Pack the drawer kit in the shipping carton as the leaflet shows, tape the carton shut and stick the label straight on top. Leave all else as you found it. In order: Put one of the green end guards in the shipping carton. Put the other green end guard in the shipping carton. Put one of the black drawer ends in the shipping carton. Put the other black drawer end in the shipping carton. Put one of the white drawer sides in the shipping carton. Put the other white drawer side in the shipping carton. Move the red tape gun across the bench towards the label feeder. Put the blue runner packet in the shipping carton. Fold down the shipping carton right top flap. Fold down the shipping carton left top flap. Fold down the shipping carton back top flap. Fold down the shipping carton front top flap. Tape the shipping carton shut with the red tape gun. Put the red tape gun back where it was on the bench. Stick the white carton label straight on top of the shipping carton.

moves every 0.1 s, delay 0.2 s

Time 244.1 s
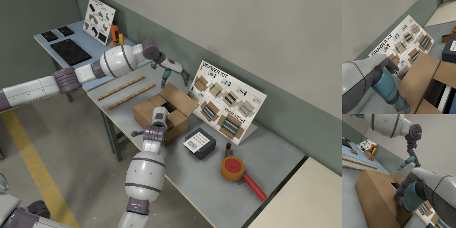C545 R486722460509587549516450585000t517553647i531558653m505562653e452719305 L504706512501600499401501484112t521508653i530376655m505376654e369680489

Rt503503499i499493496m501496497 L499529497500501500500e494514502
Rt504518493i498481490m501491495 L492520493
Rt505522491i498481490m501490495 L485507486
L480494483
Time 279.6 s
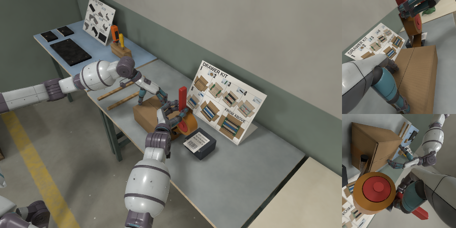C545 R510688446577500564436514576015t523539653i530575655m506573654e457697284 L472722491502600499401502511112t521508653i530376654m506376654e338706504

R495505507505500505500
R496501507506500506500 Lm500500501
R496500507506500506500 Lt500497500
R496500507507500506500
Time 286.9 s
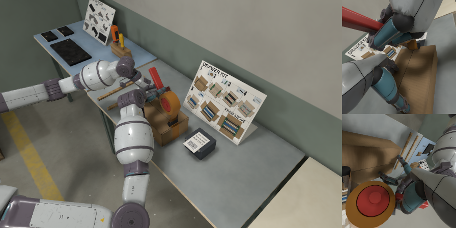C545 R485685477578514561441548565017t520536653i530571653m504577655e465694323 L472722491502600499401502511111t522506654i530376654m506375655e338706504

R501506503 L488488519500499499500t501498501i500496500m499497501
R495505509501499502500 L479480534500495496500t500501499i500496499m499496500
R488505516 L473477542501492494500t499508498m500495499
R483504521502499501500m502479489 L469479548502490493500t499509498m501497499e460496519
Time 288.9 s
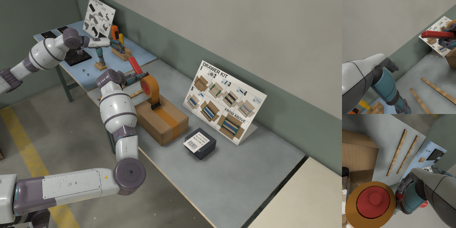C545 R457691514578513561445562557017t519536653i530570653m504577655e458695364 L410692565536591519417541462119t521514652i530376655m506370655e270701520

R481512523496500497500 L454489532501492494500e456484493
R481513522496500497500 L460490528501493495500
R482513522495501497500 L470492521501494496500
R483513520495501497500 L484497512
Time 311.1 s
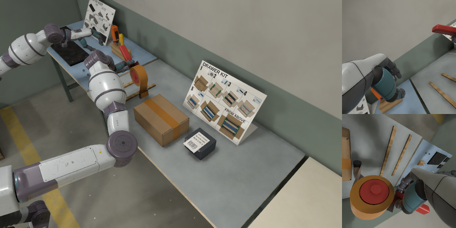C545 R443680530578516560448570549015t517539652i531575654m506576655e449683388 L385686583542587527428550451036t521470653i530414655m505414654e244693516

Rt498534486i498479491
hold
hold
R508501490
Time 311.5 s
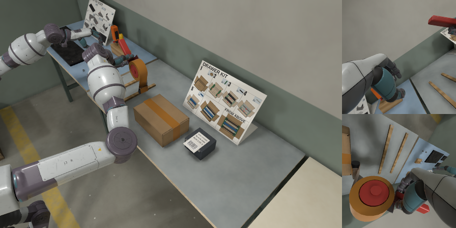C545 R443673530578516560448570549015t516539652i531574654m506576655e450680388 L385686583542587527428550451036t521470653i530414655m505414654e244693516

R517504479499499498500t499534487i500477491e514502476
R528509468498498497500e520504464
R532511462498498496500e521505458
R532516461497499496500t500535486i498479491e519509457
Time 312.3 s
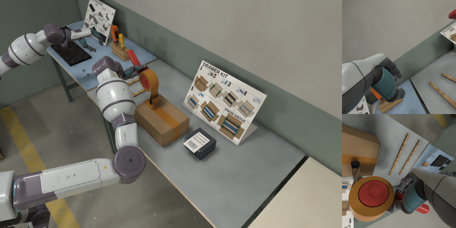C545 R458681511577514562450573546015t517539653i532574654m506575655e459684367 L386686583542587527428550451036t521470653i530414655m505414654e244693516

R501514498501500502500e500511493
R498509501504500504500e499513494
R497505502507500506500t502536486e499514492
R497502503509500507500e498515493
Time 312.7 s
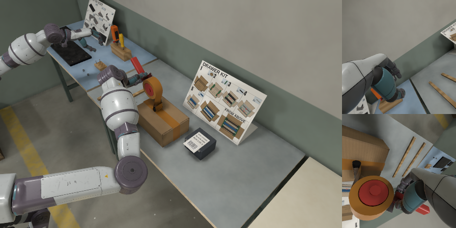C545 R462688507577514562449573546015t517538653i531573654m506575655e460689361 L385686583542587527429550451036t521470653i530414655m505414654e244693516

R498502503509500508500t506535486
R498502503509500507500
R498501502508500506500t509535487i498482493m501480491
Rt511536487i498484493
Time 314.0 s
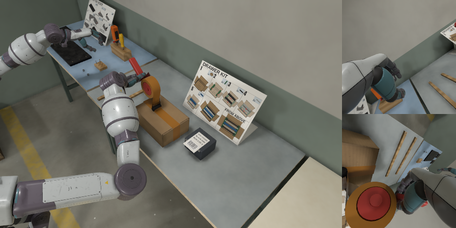C545 R458691512575514564442559556015t512538652i531570653m505577655e458698360 L385685583542587527428550451036t521470653i530414655m505414654e244693516

R481508522495500496500t519538485
R481510522495500496500
R480510522494500496500t520538485
R482509521494500496500
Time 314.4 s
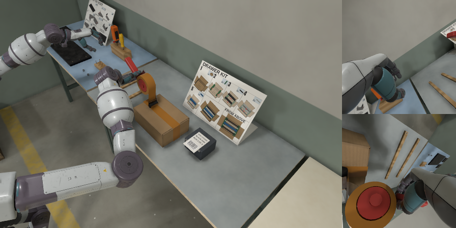C545 R451694521577514563446568550015t512538652i531570653m505577655e455695372 L385686583542587527428550451036t521470653i530414655m505414654e244693516

R483509519494500495500t521538485
R486509516495500495500
R488508514495500496500t522539485
R490508512495500497500
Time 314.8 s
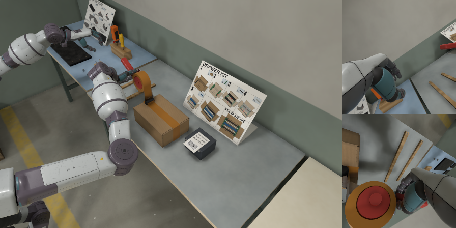C545 R444698529578513561453577543015t514538653i531570653m505577655e450692383 L385686583542587527428550451036t521470653i530414655m505414654e244693516

R490508512495500497500
R491506510493500495500t522539484
R494504506491500493500
R497503503488500491500
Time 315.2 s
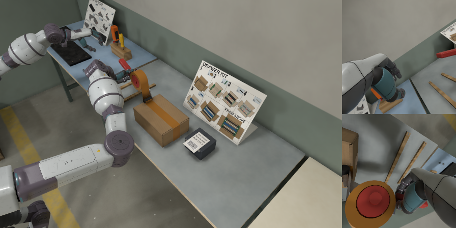C545 R440701534579514560458583536016t514538653i531570653m505576655e445689391 L385686583542587527428550451036t521470653i530414655m505414654e244693516

R498504502487500489500
R498502503486500488500t520539484i498482493
R498503503485500488500
R498502503486500490500
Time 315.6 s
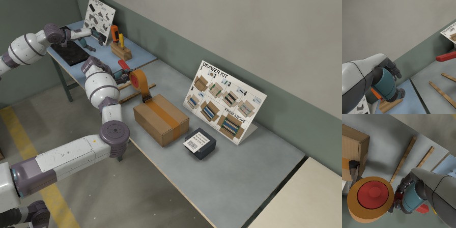C545 R439703535580512558471594520016t519537653i531573654m505574654e442683399 L385686583542587527428550451036t521470653i530414655m505414654e244693516

R498502502489500492500i499479491m501485491
R499501501493500495500
Rt510538484m502487493
R500500500500501500500
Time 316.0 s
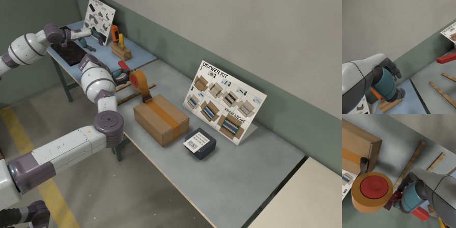C545 R439703536582511556484599503015t526538653i529574655m505571653e437677406 L385686583542587527428550451036t521470653i530414655m505414654e244693516

Rt507538484
hold
hold
R499500501499500499500t505537484
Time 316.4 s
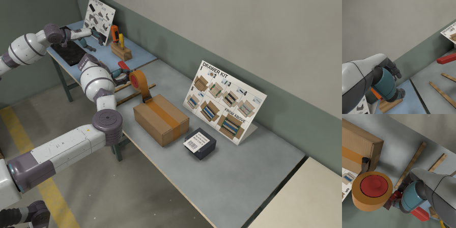C545 R438704536583511555487599500014t528538653i528574654m506571653e435676408 L385686583542587527428550451036t521470653i530414655m505414654e244693516

R497501502497500497500
R496502504496500497500t504537485
R495502504496500497500
R496502504496500497500t502536485i501477491
R496502504496500496500
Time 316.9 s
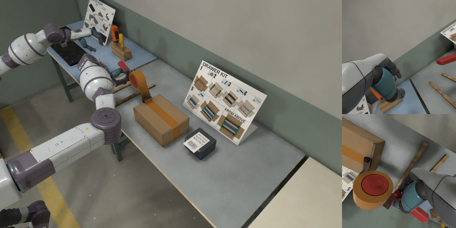C545 R438704537583510555490599497014t528539653i528575654m506571653e434675410 L385686583542587527428550451036t521470653i530414655m505414654e244693516

R496503504496500497500
R495504505496500497500t500536485
R494507506497500498500
R493509508t498536485i502476490
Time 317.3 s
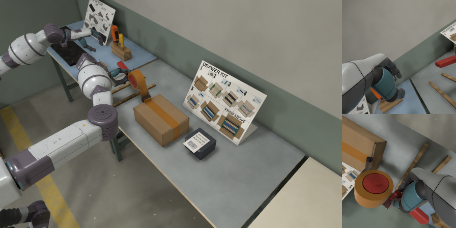C545 R436705539583509555495599491014t529539653i527575655m506570652e430674413 L385686583542587527428550451036t521470653i530414655m505414654e244693516

R492510508
R493510508e490501508
R493511507t495535486m500489495
R494510507
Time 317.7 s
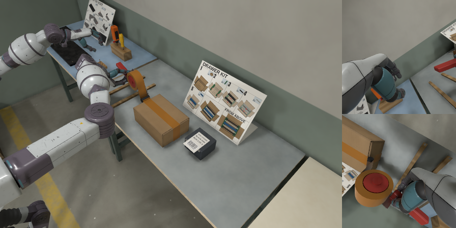C545 R434709542583509554497599488014t530539653i530576655m506570652e426675417 L385686583542587527428550451036t521470653i530414655m505414654e244693516

R495512505499500499500t493535485i499474489
R496511504
R496511503498500499500t491535485m501490495
R497510502498500499500
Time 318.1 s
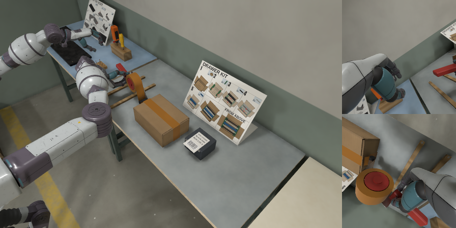C545 R431713545583509554496599489013t531540653i530577655m505569652e422677419 L385686583542587527428550451036t521470653i530414655m505414654e244693516

R497507501
R499503500498500498500t490535485
hold
hold
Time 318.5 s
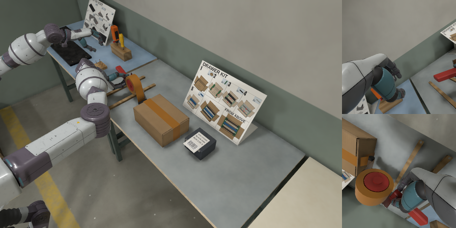C545 R430718546584509554497599487013t530540653i530577655m505570652e420679420 L385686583542587527428550451036t521470653i530414655m505414654e244693516

Rt489535485
hold
Rt488535485
hold
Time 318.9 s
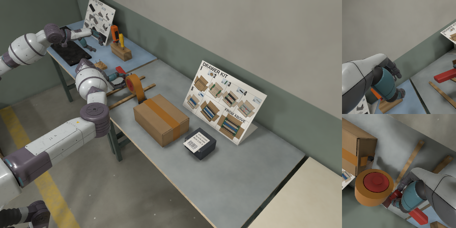C545 R430718546584509554498599487013t529540653i530577655m505570653e420679421 L385686583542587527428550451036t521470653i530414655m505414654e244693516

hold
Rt488535485
hold
hold
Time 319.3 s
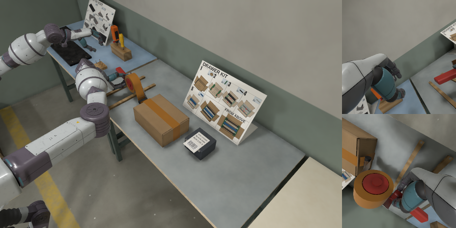C545 R430718546584509554498599487014t527540653i530576655m505572653e420679421 L385686583542587527428550451036t521470653i530414655m505414654e244693516

hold
Rt488535485i499475490m502486494
hold
hold
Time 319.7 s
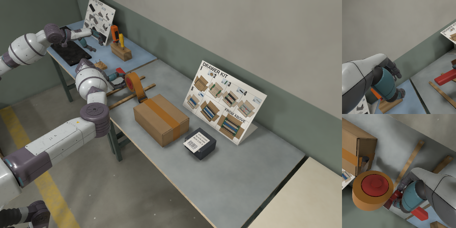C545 R430718546584509554498599486015t526539653i530576655m505572653e420679421 L385686583542587527428550451036t521470653i530414655m505414654e244693516

hold
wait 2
Rt488535484
hold
hold
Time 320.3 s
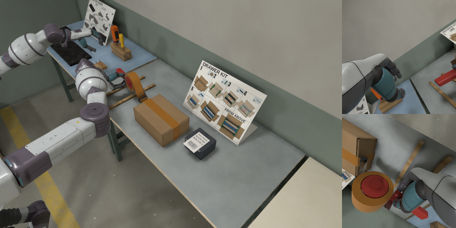C545 R430718546584509554498599486015t525539653i530576655m506573654e420679421 L385686583542587527428550451036t521470653i530414655m505414654e244693516

hold
R501507500497500498500
R502514500495500495500
R502519500493500494500
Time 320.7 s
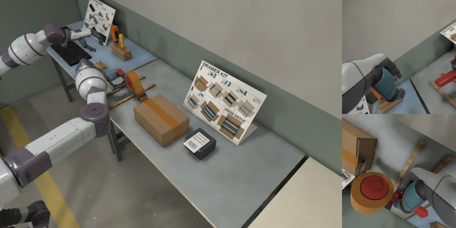C545 R430718546584509554498599486015t523539653i530575655m506574654e420679421 L385686583542587527428550451036t521470653i530414655m505414654e244693516

R502518500493500494500
R504514498494500495500
R506509495496500497500t491534485i499477490m501483492e499510498
R507503492e506511493
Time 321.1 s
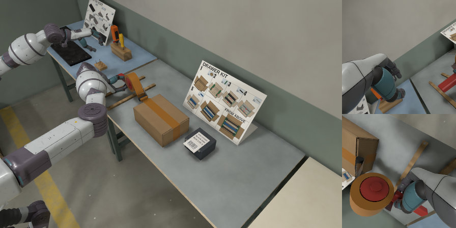C545 R431724546584508553504598479015t521539653i530575655m506575655e416681423 L385686583542587527428550451036t521470653i530414655m505414654e244693516

R507502491e508511491
R505499494499500499500
hold
hold
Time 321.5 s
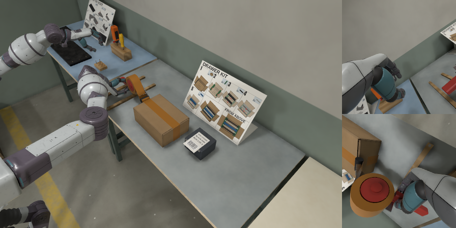C545 R434727543584508553506597476015t519539653i528575654m505575655e418685421 L385686583542587527428550451036t521470653i530414655m505414654e244693516

Rt495534486i501476490
hold
R499499501500500500500
R497499503501500500500
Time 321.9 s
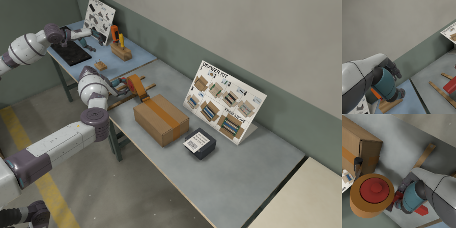C545 R434727543584508553507597476015t519539653i528575654m505575655e418685420 L385686583542587527429550451036t521470653i530414655m505414654e244693516

R496499504501500501500
R496499504501500501500
R498499503501500501500
R499499501502500501500
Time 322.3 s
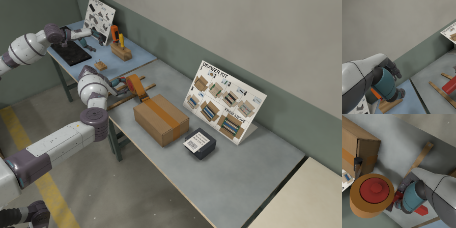C545 R433727544584508553505597478015t519539653i528575654m505575655e417686421 L385686583542587527428550451036t521470653i530414655m505414654e244693516

R500499500502500501500
R501499500501499501500
R500499501501499501500
R500499500501500501500
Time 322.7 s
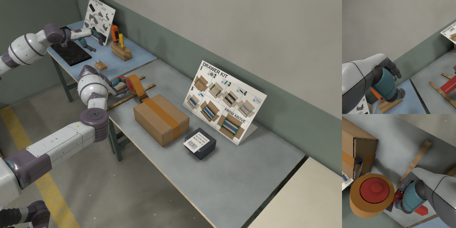C545 R433727545584508553503598481015t519539653i528575654m505575655e417686421 L385686583542587527428550451036t521470653i530414655m505414654e244693516

R499500500501500501500
R499500500501500501500t496534486
R500499499501500501500
R503499496501500501500
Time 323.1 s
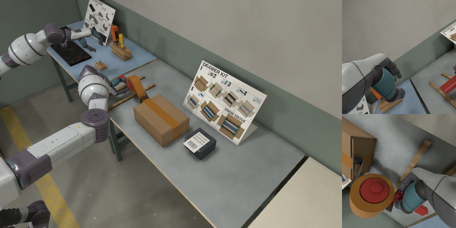C545 R433728545584509554501598483015t519539653i528575654m505575655e418686420 L385686583542587527428550451036t521470653i530414655m505414654e244693516

R505499494
R507499492
R507499493
R505499495
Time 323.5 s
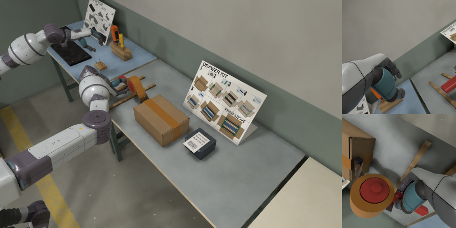C545 R434728544583509555499599485015t519539653i528575654m505575655e420687418 L385686583542587527429550451036t521470653i530414655m505414654e244693516

hold
hold
Rt497534486
hold
R502499498500500500500
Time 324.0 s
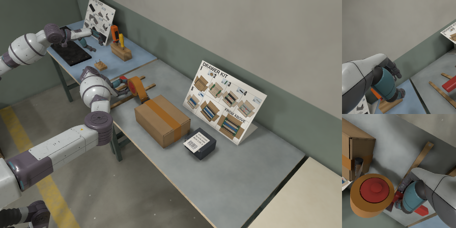C545 R435728543583509554499599485015t519539653i528575654m505575655e422687417 L385686583542587527429550451036t521470653i530414655m505414654e244693516

hold
R503499498501501500500
R503499498501501501500
R502499498501500501500t498534486
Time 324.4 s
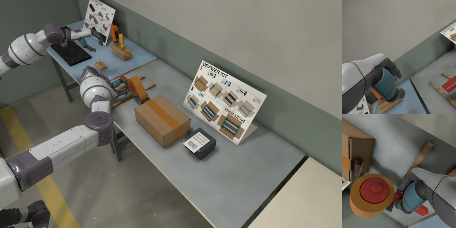C545 R435728542583509555499599485015t519539653i528575654m505575655e422687417 L385686583542587527429550451036t521470653i530414655m505414654e244693516

R502499498501500501500
hold
R503499498501500500500
R502499497501500501500
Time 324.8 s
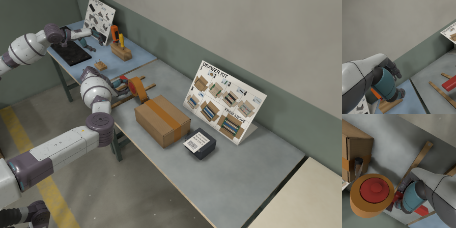C545 R435727542583509555497599488015t519539653i528575654m505575654e423688416 L385686583542587527428550451036t521470653i530414655m505414654e244693516

hold
R503499497502501502500 L500499499
R504500497503501502500
R504500496503500502500
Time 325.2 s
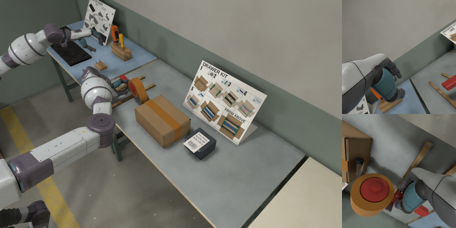C545 R435727542583510555495599490015t519539653i528575654m505575654e424688415 L385686583542587527429550451036t521470653i530414655m505414654e244693516

R504500496502500502500
hold
R502499498500500500500
hold
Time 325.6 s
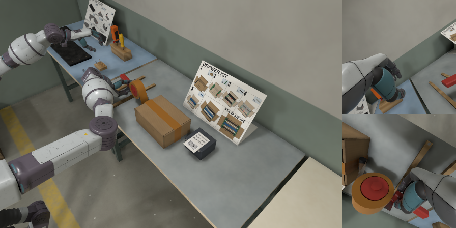C545 R436728541583510555491599495015t521539653i528575654m505573654e427690412 L385686583542587527428550451036t521470653i530414655m505414654e244693516

hold
hold
R503488495503501502500
R506476490507501506500e520488485
R510465486511501509500e528485478
